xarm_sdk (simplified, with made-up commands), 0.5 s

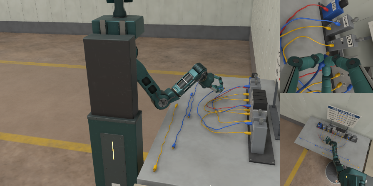R 443 -454 140, 47 -71 -53, -58 -70 42, 6, tips 0 -15 152, 3 2 146, -13 8 151. Base. Camera -1319 -496 874, 87 27 -40, 28 -96 -4
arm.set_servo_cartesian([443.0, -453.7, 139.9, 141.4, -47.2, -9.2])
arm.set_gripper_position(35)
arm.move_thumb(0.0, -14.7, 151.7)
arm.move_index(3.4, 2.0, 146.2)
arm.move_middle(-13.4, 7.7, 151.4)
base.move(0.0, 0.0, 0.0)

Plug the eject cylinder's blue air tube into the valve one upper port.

arm.set_servo_cartesian([374.0, -520.1, 131.1, 140.6, -48.0, -29.8])
arm.set_gripper_position(0)
arm.move_thumb(0.0, -6.5, 147.6)
arm.move_index(2.5, 0.0, 145.1)
arm.move_middle(-4.4, -0.3, 145.4)
